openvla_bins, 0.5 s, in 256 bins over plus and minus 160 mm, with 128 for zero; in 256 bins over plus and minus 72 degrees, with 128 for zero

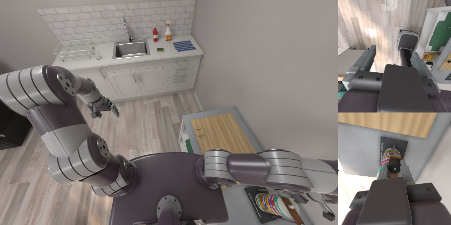R 624 429 615, 1 55 83, 85 -45 29, 31. L -357 14 666, 0 55 83, 100 -5 3, 94. Base. Camera 995, 0 -55 -83

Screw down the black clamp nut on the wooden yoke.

128 128 128 128 156 170 0 128 128 128 128 128 128 255 128 128 128
